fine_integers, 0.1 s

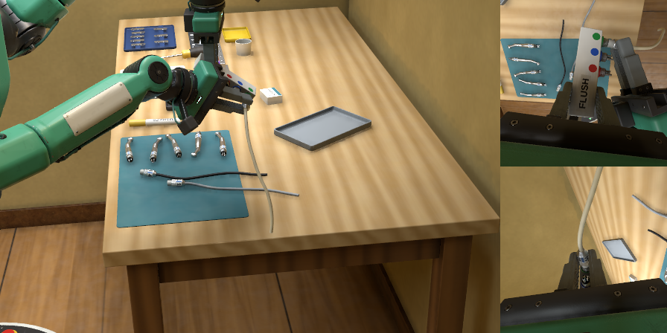R 641 276 238, 45 78 -43, -52 -16 -84, 14. L 567 287 297, -5 9 -99, 46 -88 -10, 34. Camera 1433 -957 846, -48 75 -45, 85 52 -3
64136,27595,23782,-18176,8726,-909,1426,56703,28748,29685,-29525,-7303,390,3382

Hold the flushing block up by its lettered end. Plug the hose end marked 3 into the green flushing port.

63826,27754,23862,-18186,8734,-903,0,56681,28468,29770,-29625,-7193,314,35
